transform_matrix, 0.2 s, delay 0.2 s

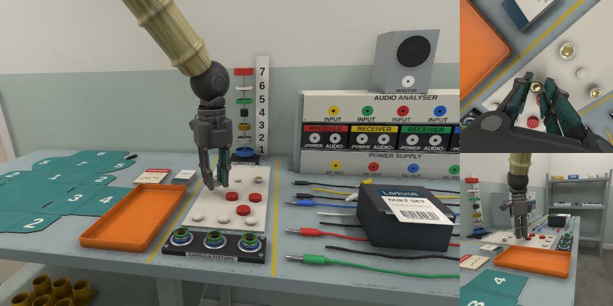R 603 -587 50, -1 -1 -100, 11 -99 0, 24. Base. Camera 5 -450 316, 91 -27 -31, -29 -96 -3
matrix: 0.994 0.108 -0.008 0.603 0.108 -0.994 -0.006 -0.587 -0.009 0.005 -1.000 0.050; gripper: 0.024
base: 0.000 0.000 0.000

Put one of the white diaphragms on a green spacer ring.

matrix: 0.981 -0.192 -0.007 0.534 -0.192 -0.981 -0.005 -0.534 -0.006 0.006 -1.000 0.064; gripper: 0.023
